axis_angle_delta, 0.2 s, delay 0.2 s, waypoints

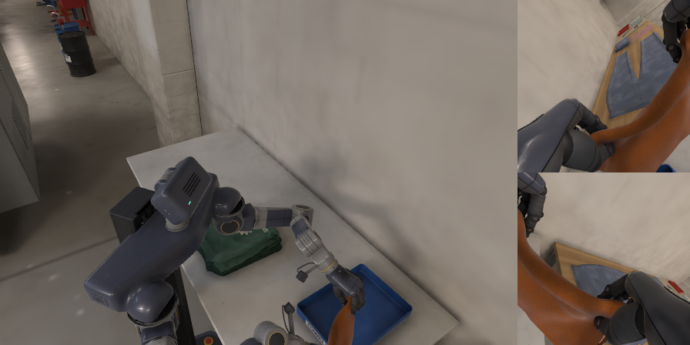R 559 -119 267, 30 8 -95, 92 24 31, 2, tips 15 40 123, 26 55 125, 3 57 125, -13 50 122, -27 51 109. L 560 86 268, 29 -8 -95, -92 25 -30, 1, tips 18 -39 124, 20 -57 127, 5 -53 126, -13 -48 121, -27 -49 109. Base. Camera 544 -591 1231, -32 75 -59, 92 39 -1

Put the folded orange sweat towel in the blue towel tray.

right position: 0.5 3.2 -0.1; rotation: -0.07 0.08 -0.99 4.7; gripper: 0.0; thumb: 0.4 3.2 -1.6; index: -0.7 -1.8 -0.8; middle: 0.1 -1.0 -0.5; ring: 0.0 0.0 0.0; little: 0.0 0.1 0.0
left position: 2.2 3.2 -0.1; rotation: 0.01 0.03 -1.00 4.6; gripper: 0.0; thumb: 0.2 -3.3 -1.7; index: -0.1 2.5 -1.1; middle: 0.0 1.2 -0.6; ring: 0.0 0.0 0.0; little: 0.0 -0.1 0.0
base: 0.0 0.0 0.0
